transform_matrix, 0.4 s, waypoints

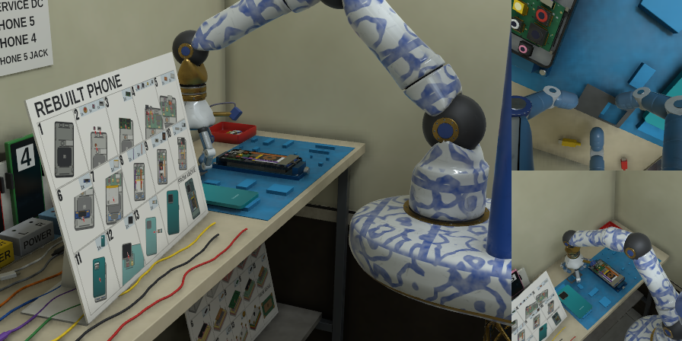R 581 51 22, -1 0 -100, 1 100 0, 49, tips 0 -33 134, 28 16 134, -28 16 134. Base. Camera -145 1287 477, 41 -86 -31, -90 -43 0
matrix: -1.000 0.009 -0.008 0.581 0.009 1.000 0.002 0.051 0.008 0.002 -1.000 0.022; gripper: 0.049; thumb: 0.000 -0.033 0.134; index: 0.028 0.016 0.134; middle: -0.028 0.016 0.134
base: 0.000 0.000 0.000

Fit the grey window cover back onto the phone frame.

matrix: -1.000 0.007 -0.002 0.582 0.007 1.000 0.001 0.053 0.002 0.001 -1.000 0.007; gripper: 0.050; thumb: 0.000 -0.033 0.133; index: 0.028 0.017 0.133; middle: -0.029 0.017 0.133
